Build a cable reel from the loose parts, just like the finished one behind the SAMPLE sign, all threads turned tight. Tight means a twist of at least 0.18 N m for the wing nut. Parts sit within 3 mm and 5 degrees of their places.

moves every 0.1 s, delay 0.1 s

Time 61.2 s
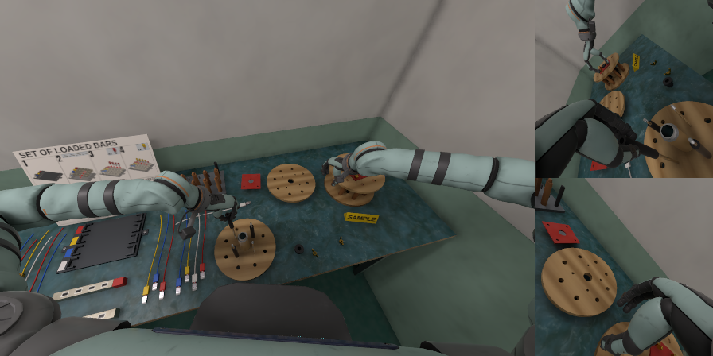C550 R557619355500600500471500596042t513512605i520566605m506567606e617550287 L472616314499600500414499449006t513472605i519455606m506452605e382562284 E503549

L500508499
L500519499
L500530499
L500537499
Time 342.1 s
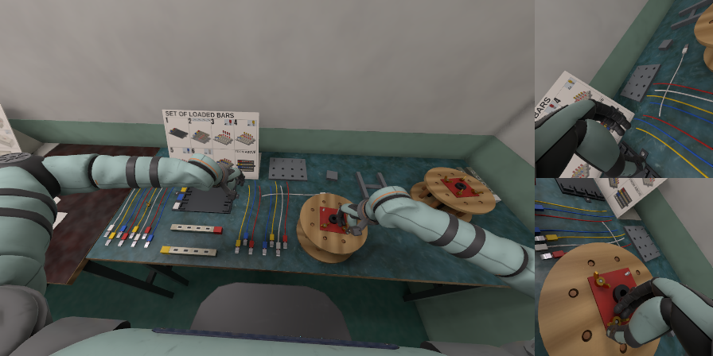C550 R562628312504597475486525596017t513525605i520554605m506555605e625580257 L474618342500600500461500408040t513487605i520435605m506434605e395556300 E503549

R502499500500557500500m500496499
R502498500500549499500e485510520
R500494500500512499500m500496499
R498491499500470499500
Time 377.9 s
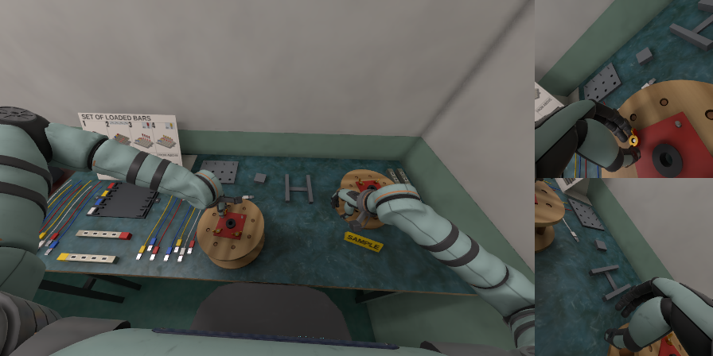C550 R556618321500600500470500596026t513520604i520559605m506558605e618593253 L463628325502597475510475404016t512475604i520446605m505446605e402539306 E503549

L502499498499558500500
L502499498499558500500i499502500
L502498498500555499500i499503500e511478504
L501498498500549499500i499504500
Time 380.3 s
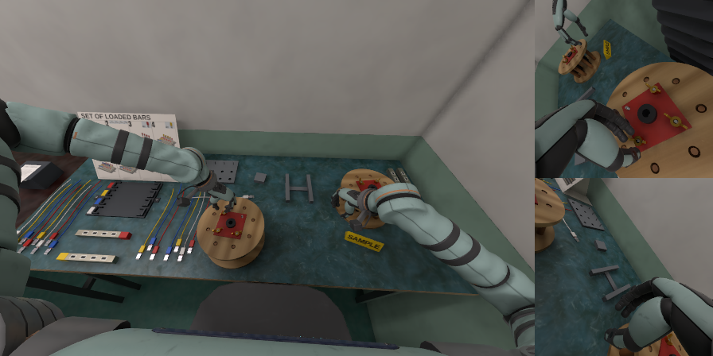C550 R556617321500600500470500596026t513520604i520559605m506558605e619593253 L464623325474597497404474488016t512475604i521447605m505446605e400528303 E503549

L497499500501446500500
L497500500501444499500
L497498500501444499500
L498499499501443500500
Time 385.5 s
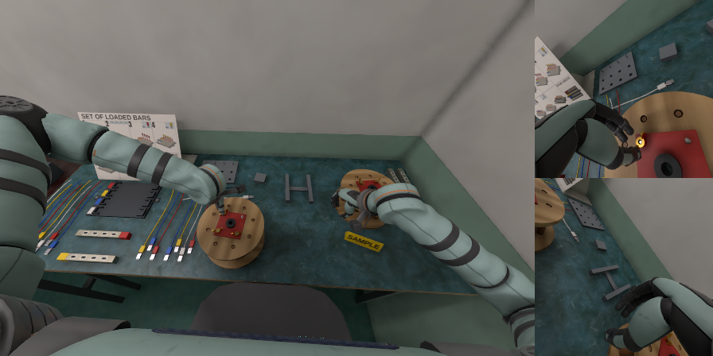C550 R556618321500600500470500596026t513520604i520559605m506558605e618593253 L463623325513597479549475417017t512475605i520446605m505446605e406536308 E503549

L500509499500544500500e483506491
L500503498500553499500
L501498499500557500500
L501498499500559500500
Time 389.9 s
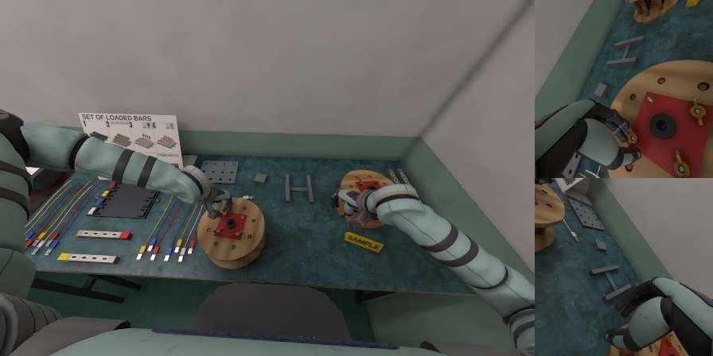C550 R557618321500600500470500596026t513520604i520559605m506558605e619594252 L463628325483597481439474425017t513475604i520444606m505446605e399534303 E503549

L501498498500547499500e510492505
L501498498500547500500i500503499e498512501
L500499497500552500500
L499499496500556500500i500504499
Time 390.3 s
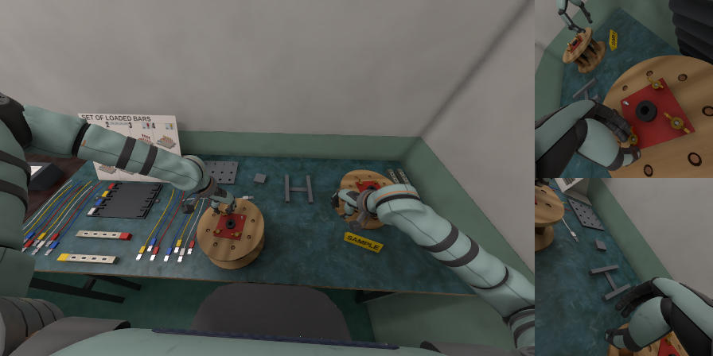C550 R556618321500600500470500596026t513520604i520559605m506558605e618594252 L463628326475597497404474487016t513475604i520445605m505446605e401532304 E503549

L500498496500558500500
L500499496499558500500
L499498497499558500500e516511510
L499498497500558500500
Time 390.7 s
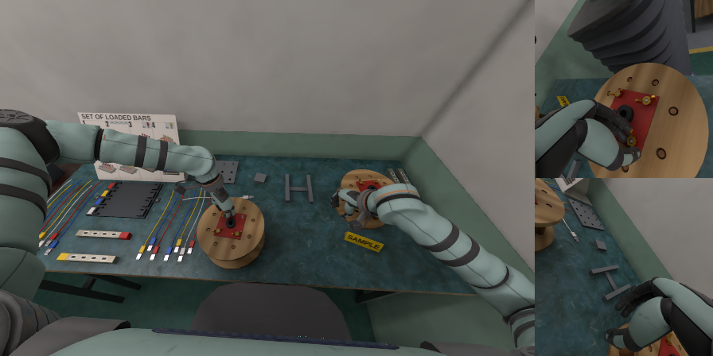C550 R556618321500600500470500596026t513520604i520559605m506558605e618593253 L464628325481597516427475564015t513474604i520447605m505446605e403541306 E503549

L499499496500558500500
L498500497500544501500e516502508
L498499499501521501500i501502500
Li501501500
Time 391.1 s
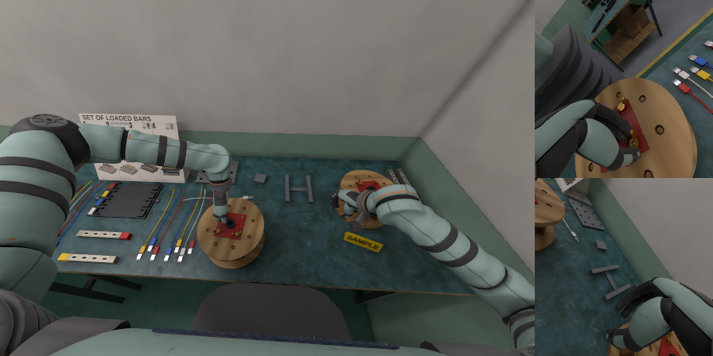C550 R556619321500600500470500596026t513520604i520559605m506558605e618594253 L464629325499597524496476597015t513475604i520448605m505446605e410544311 E503549

L498499499500500500500
hold
Li500500501
hold
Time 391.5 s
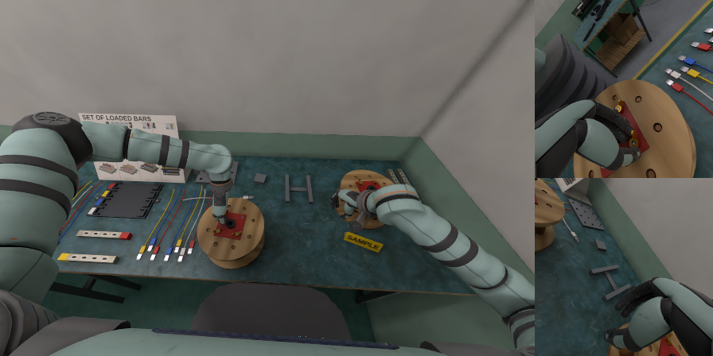C550 R556618321500600500470500596026t513520604i520559605m506558605e618594253 L464629325500597525500475597015t513475604i521448605m505446605e411544311 E503549

L499498500500495500500i500499500
L500494500500476500500
L500490500500457499500i499500499
L500489501501448499500i499499500e482488490
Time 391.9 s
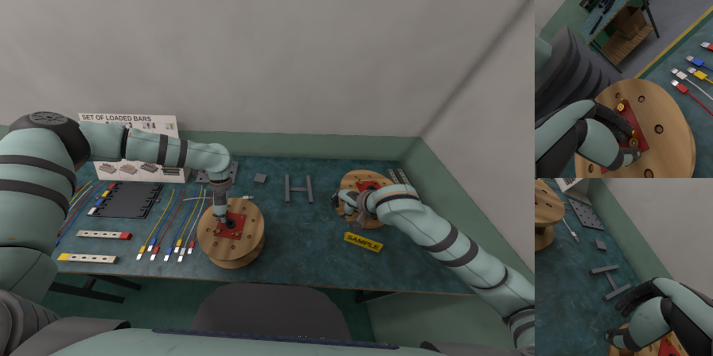C550 R556618321500600500470500596026t513520604i520559605m506558605e618594252 L464628325495597524485475596015t513474604i521447605m505446605e409543310 E503549

L500490501500445500500e482485489
L500493501500444500500i500499500e485486490
L500497501500445500500e489484491
L500498502500445499500
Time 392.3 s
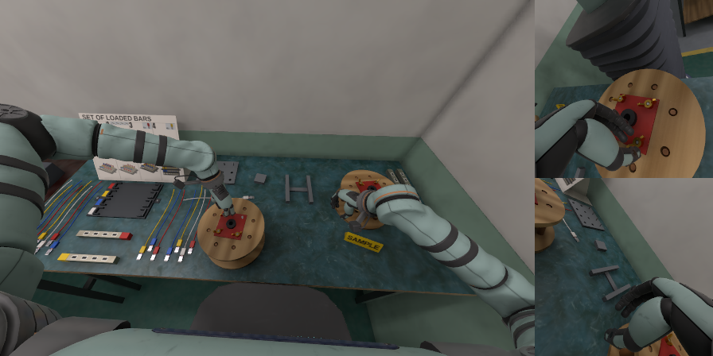C550 R556618321500600500470500596026t513520604i520559605m506558605e618594252 L464624325479597514419474553015t513474604i520446605m505446605e402537306 E503549

L500498502501445499500
L499498500500448500500
L499498499500450499500e496497496
L499499500500449500500
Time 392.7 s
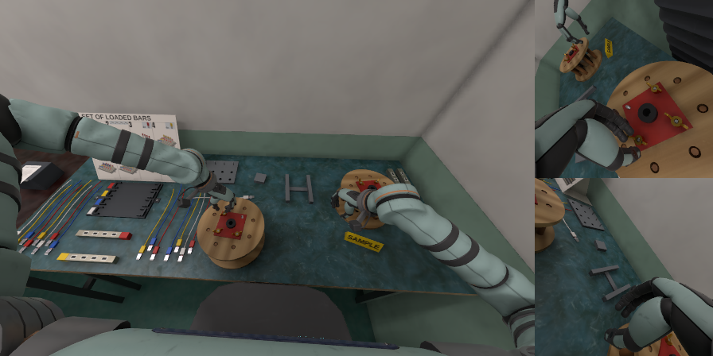C550 R556618321500600500470500596026t513520604i520559605m506558605e618593253 L464624326475597494406474478016t513474604i520446605m505446605e402527304 E503549

L497499500501446500500
L497499500501444500500
L498498500501443499500
L498498499501444499500
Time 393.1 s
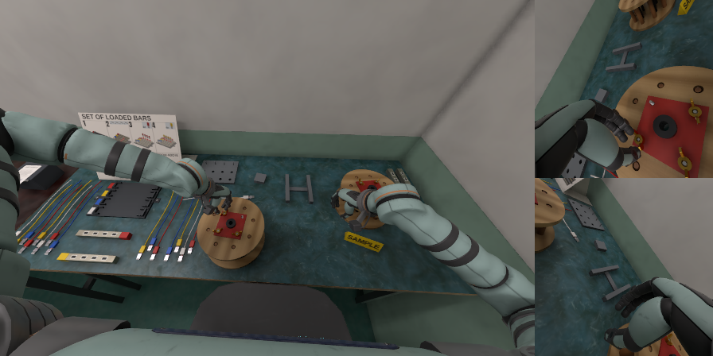C550 R556618321500600500470500596026t513520604i520559605m506558605e618594253 L463624325486597478451474417016t513474604i520446605m505446605e398533302 E503549

L498499498501444500500
L499499498500445500500e525500515
L499499498500448500500
L499506498500476501500
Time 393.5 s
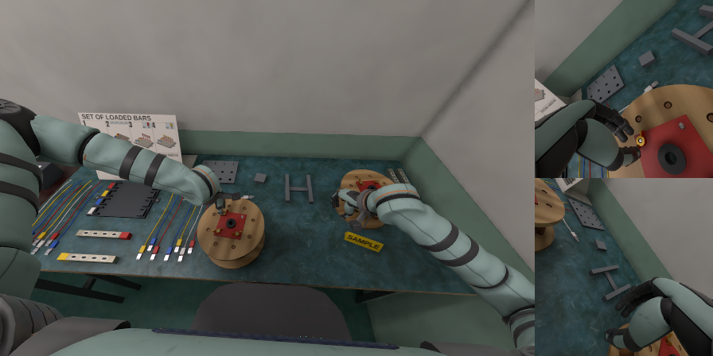C550 R556618321500600500470500596026t513520604i520559605m506558605e618594253 L463624325508597476529475408016t513474604i520446605m505446605e404535307 E503549

L500515499500512501500
L500512499500538500500
L500504498500551500500
L500499498500556500500e482494488
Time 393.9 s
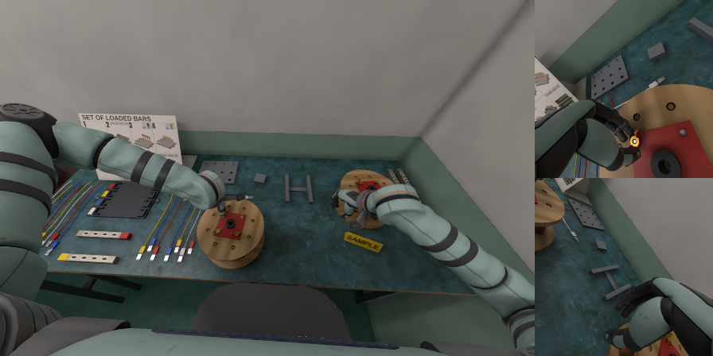C550 R556618321500600500470500596026t513520604i520559605m506558605e618594252 L463629325506597476525475406016t513474604i520446605m505446605e404539307 E503549

L501498499499557500500
L502498499499558500500
L502499498500558500500i500503500
L502499498500553499500
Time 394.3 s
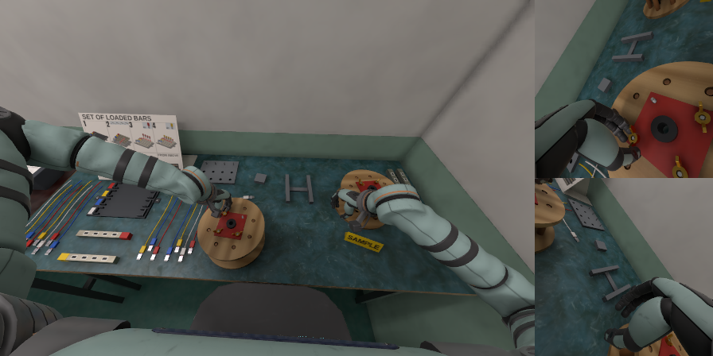C550 R557618321500600500470500596026t513520604i520559605m506558605e619594252 L463629325485597479446474420017t513475604i520444605m505446605e399535303 E503549

L502498498500547499500e519479508
L501498499500545500500i500504499e506499504
L501499498500549501500
L500499496500554500500
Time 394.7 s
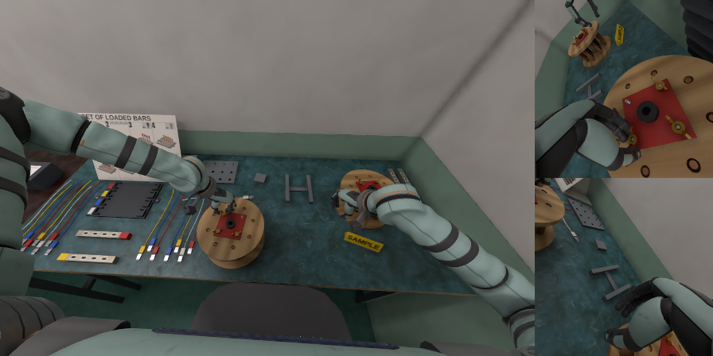C550 R556618321500600500470500596026t513520604i520559605m506558605e618594252 L463629326475597494406475478016t513474604i520445606m505446605e402530305 E503549

L499499495500557499500i500504499
L499498496499558500500
L499498496499558500500
L499499497500558500500
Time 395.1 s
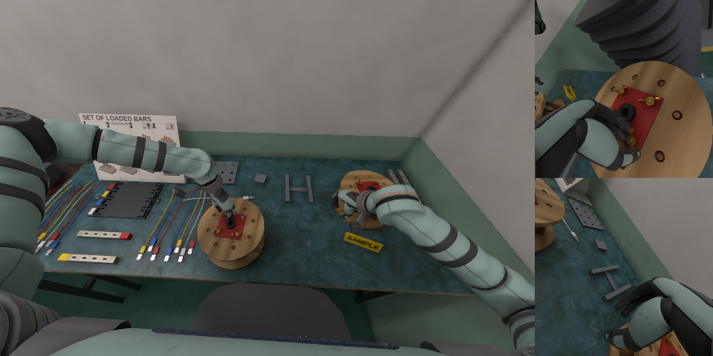C550 R556619321500600500470500596026t513520604i520559605m506558605e618594252 L464629325479597514421475556016t513474604i520446605m505446605e403540306 E503549

L499499497500558500500e520506511
L499498497500550500500
L499495498500511500500
L500491500501469501500
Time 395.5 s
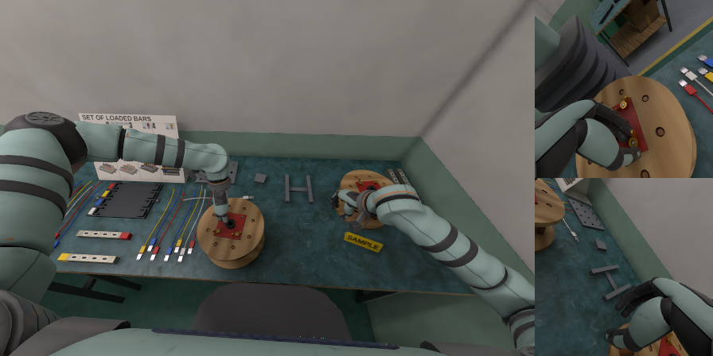C550 R556618321500600500470500596026t513520604i520559605m506558605e618594252 L464629325497597524488476596015t513474604i520447605m505446605e409543310 E503549

L500489501501450501500i500501500e485488492
L499489501500445500500i500499500e482484489
L500493501500444499500i500498500e484484490
L501495502501444499500
